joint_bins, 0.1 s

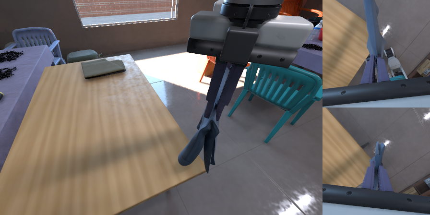R joints 125 5 -122 47 -47 96 48, 562 -94 310, 0 0 -100, -23 -97 0, 10. L joints 146 -2 -118 83 -29 79 50, 373 -49 311, 0 0 -100, -23 -97 0, 7. Torso joints 312. Base. Head 11 42. Camera 152 16 507, 73 14 -67, 19 -98 0

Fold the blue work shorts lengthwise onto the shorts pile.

128 128 128 127 128 128 128 12 128 128 128 128 128 128 128 9 128 123 128 117 128 128
